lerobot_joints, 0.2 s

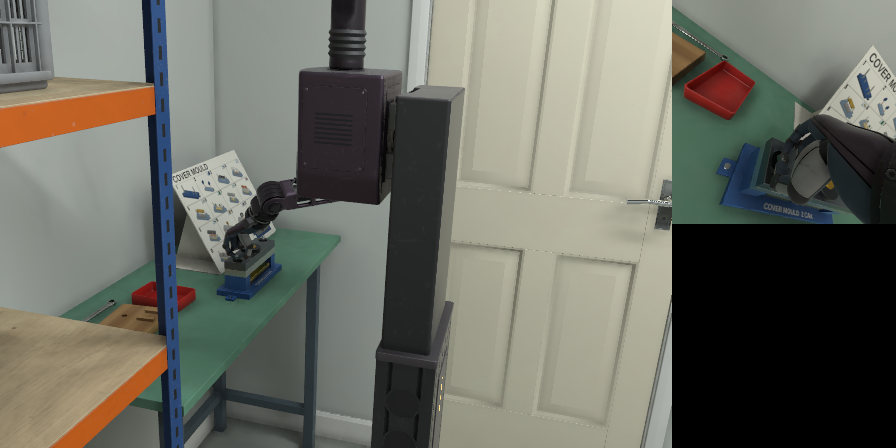R joints -7 52 -24 116 10 -62 62, 391 -285 93, 0 0 -100, 96 -29 0, 3, tips 14 28 90, 16 51 92, 5 38 53, -9 35 47, -18 35 42. Torso joints 812. Base. Camera -247 1107 663, 25 -92 -30, -96 -28 4
{"j1.pos": -6.9, "j2.pos": 52.3, "j3.pos": -23.7, "j4.pos": 116.0, "j5.pos": 10.1, "j6.pos": -62.4, "j7.pos": 61.5, "grip.pos": 4, "thumb_x.pos": 14.3, "thumb_y.pos": 28.4, "thumb_z.pos": 89.7, "index_x.pos": 15.7, "index_y.pos": 51.1, "index_z.pos": 91.7, "middle_x.pos": 5.1, "middle_y.pos": 37.6, "middle_z.pos": 52.7, "ring_x.pos": -8.8, "ring_y.pos": 35.3, "ring_z.pos": 47.2, "little_x.pos": -18.3, "little_y.pos": 35.2, "little_z.pos": 42.5, "t1.pos": 811.6, "forward.pos": 0.0, "left.pos": 0.0, "turn_left.pos": 0.0}

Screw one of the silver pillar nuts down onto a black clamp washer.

{"j1.pos": -4.1, "j2.pos": 62.1, "j3.pos": -30.0, "j4.pos": 112.3, "j5.pos": 23.1, "j6.pos": -43.4, "j7.pos": 44.4, "grip.pos": 11, "thumb_x.pos": 13.3, "thumb_y.pos": 24.4, "thumb_z.pos": 89.7, "index_x.pos": 15.8, "index_y.pos": 55.1, "index_z.pos": 90.7, "middle_x.pos": 5.0, "middle_y.pos": 37.6, "middle_z.pos": 52.6, "ring_x.pos": -9.0, "ring_y.pos": 35.5, "ring_z.pos": 47.1, "little_x.pos": -17.7, "little_y.pos": 34.5, "little_z.pos": 43.0, "t1.pos": 811.6, "forward.pos": -0.1, "left.pos": 0.0, "turn_left.pos": 0.0}
